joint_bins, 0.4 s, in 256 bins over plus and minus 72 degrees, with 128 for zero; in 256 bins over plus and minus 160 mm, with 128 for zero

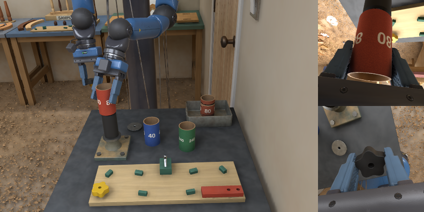R joints -15 -1 112 0 -97 -158, 460 -116 196, 24 7 -97, -12 -99 -10, 44. L joints -25 19 83 0 -67 0, 626 -36 212, 52 -24 -82, 42 91 0, 59. Torso joints 832. Base. Camera 1460 193 640, -87 -6 -48, -4 100 -4

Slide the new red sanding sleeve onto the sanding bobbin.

128 128 128 128 128 128 86 128 128 116 128 140 128 154 128 128 128 128
